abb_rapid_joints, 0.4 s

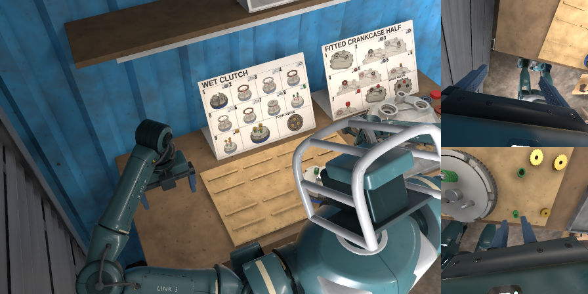R joints 91 74 -95 127 -92 87 -146, 351 -294 86, 0 0 -100, 33 -94 0, 27. L joints 136 68 -97 110 -60 115 -131, 336 319 338, 0 -1 -100, 0 -100 1, 110. Torso joints 385. Base. Camera -271 389 1126, 65 -23 -73, -39 -92 -6
T_ROB_R: MoveAbsJ [91.5,73.9,-95.2,127.0,-92.0,86.8,-146.4], vmax, fine, tool0;
T_ROB_R: g_MoveTo 26.7;
T_ROB_L: MoveAbsJ [135.7,67.7,-97.4,110.3,-59.7,115.5,-131.4], vmax, fine, tool0;
T_ROB_L: g_MoveTo 110.0;
Set_torso [385.3];
Set_base [0.0,0.0,0.0];

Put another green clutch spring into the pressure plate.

T_ROB_R: MoveAbsJ [88.6,74.4,-97.3,126.8,-95.6,83.5,-147.9], vmax, fine, tool0;
T_ROB_L: MoveAbsJ [135.6,67.9,-97.5,110.5,-59.9,115.3,-131.4], vmax, fine, tool0;
Set_torso [386.6];
